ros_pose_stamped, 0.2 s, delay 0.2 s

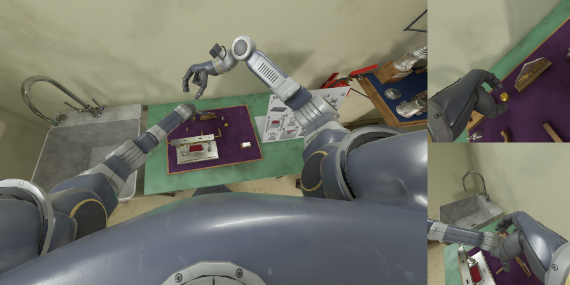R 501 15 378, -41 49 -77, 77 64 0, 40, tips 15 19 124, 24 74 125, 6 75 125, -10 40 66, -21 39 60. L 600 44 58, 1 0 -100, -99 16 -1, 36, tips 15 -21 124, 24 -72 125, 6 -72 125, -10 -40 66, -21 -39 60. Base. Head -9 67. Camera 92 -9 823, 38 -6 -92, -15 -99 0
right_pose: {position: {x: 0.5014, y: 0.0147, z: 0.3779}, orientation: {x: -0.398, y: -0.852, z: -0.142, w: 0.309}}
right_gripper: {position: 0.0403}
right_thumb: {thumb_x: 0.0153, thumb_y: 0.0190, thumb_z: 0.1243}
right_index: {index_x: 0.0236, index_y: 0.0741, index_z: 0.1253}
right_middle: {middle_x: 0.0062, middle_y: 0.0746, middle_z: 0.1253}
right_ring: {ring_x: -0.0098, ring_y: 0.0404, ring_z: 0.0662}
right_little: {little_x: -0.0211, little_y: 0.0389, little_z: 0.0597}
left_pose: {position: {x: 0.6000, y: 0.0436, z: 0.0580}, orientation: {x: -0.647, y: 0.763, z: -0.002, w: 0.003}}
left_gripper: {position: 0.0360}
left_thumb: {thumb_x: 0.0153, thumb_y: -0.0214, thumb_z: 0.1242}
left_index: {index_x: 0.0236, index_y: -0.0723, index_z: 0.1253}
left_middle: {middle_x: 0.0065, middle_y: -0.0725, middle_z: 0.1250}
left_ring: {ring_x: -0.0100, ring_y: -0.0401, ring_z: 0.0661}
left_little: {little_x: -0.0213, little_y: -0.0391, little_z: 0.0597}
base: {forward: 0.0000, left: 0.0000, turn_left: 0.000}
head: {pan: -0.154, tilt: 1.174}

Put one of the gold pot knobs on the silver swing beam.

right_gripper: {position: 0.0402}
right_thumb: {thumb_x: 0.0154, thumb_y: 0.0187, thumb_z: 0.1244}
right_middle: {middle_x: 0.0062, middle_y: 0.0747, middle_z: 0.1252}
right_ring: {ring_x: -0.0098, ring_y: 0.0405, ring_z: 0.0662}
right_little: {little_x: -0.0209, little_y: 0.0389, little_z: 0.0597}
left_pose: {position: {x: 0.6003, y: 0.0439, z: 0.0425}, orientation: {x: -0.647, y: 0.763, z: -0.002, w: 0.004}}
left_gripper: {position: 0.0362}
left_thumb: {thumb_x: 0.0152, thumb_y: -0.0214, thumb_z: 0.1242}
left_index: {index_x: 0.0236, index_y: -0.0724, index_z: 0.1253}
left_middle: {middle_x: 0.0065, middle_y: -0.0720, middle_z: 0.1254}
left_ring: {ring_x: -0.0102, ring_y: -0.0409, ring_z: 0.0661}
left_little: {little_x: -0.0206, little_y: -0.0391, little_z: 0.0597}
base: {forward: 0.0002, left: 0.0000, turn_left: 0.000}
head: {pan: -0.154, tilt: 1.173}
